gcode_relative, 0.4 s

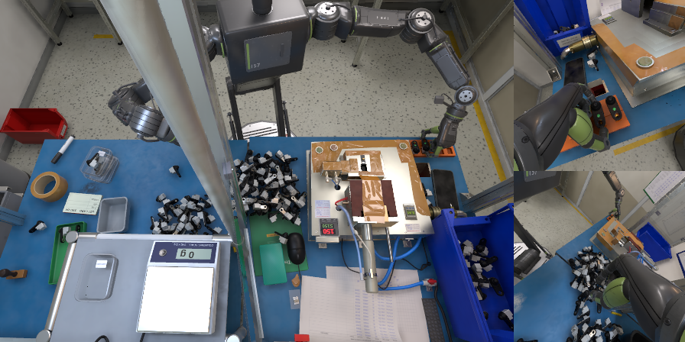R 396 -279 235, -2 0 -100, 9 100 0, 6, tips 15 32 125, 15 62 126, 7 43 74, -10 40 66, -21 39 59. L 474 522 22, -14 -32 -94, -98 21 8, 32, tips 15 -14 111, 16 -78 109, 6 -44 65, -10 -41 58, -22 -41 53. Base. Camera 863 -197 1014, -41 7 -91, 23 97 -3

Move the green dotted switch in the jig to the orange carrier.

T1 G91 G1 X0.0 Y0.0 Z0.0 A0.0 B0.0 C0.0 S6.4
T2 G91 G1 X1.4 Y-0.4 Z2.6 A-7.6 B1.7 C0.7 S17.5
